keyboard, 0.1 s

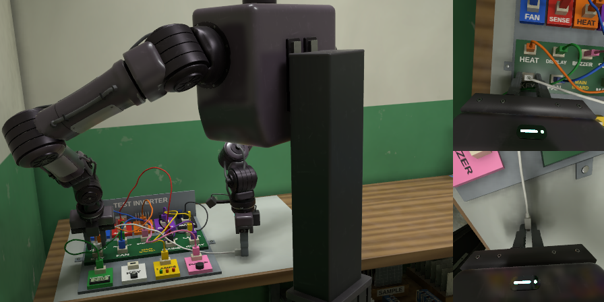R 24 588 1287, 0 100 0, -2 0 100, 11. L -386 549 1284, -9 90 42, 98 0 21, 28. Base. Camera 1442, -1 23 97, 100 5 0

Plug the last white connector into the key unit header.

R> r3 w1 x11 L> r3 s2
